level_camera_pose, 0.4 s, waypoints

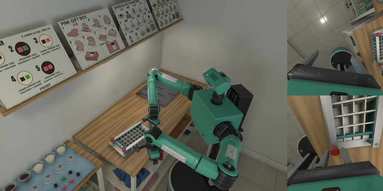R 101 1255 1262, 0 100 0, -72 0 69, 40. L 67 1010 760, 0 100 0, -25 0 97, 110. Base. Camera 1329, 1 59 81, 100 -2 0
R525814566500600500428500569040 L517752440500600500475500597110 B500500500

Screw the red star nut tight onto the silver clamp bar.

R525814566500600500427500569000
